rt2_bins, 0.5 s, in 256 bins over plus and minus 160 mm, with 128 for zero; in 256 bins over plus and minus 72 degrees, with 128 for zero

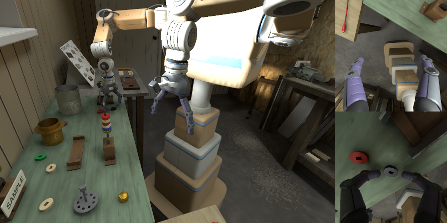R 307 -359 8, -2 9 -100, -97 -23 0, 43, tips 0 -30 130, 0 30 130. L 392 117 190, 0 0 -100, 0 -100 0, 126, tips 0 75 146, 0 -74 147. Base. Camera 735 382 454, -68 -56 -48, -66 74 8

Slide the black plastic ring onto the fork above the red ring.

0 128 129 121 128 128 128 228 128 129 127 128 125 125 128 128 128 128 128 128 0 128 128 128 128 128 128 128 128 128
